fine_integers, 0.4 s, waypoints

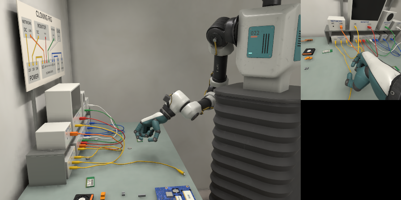R 309 -337 96, 48 18 -86, 35 -94 0, 10, tips 17 29 106, 17 66 107, 7 43 74, -10 40 66, -22 39 60. Base. Camera 959 319 470, -71 -68 -21, -69 72 0
30893,-33653,9583,-28957,-5308,-7989,1049,1739,2880,10646,1745,6552,10743,656,4305,7412,-1011,4027,6607,-2173,3906,5992,0,0,0

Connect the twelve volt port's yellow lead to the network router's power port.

28508,-26690,7232,-25630,-11979,-7156,1065,1738,2897,10645,1735,6533,10741,655,4311,7429,-1018,4051,6612,-2151,3880,5955,2,1,1
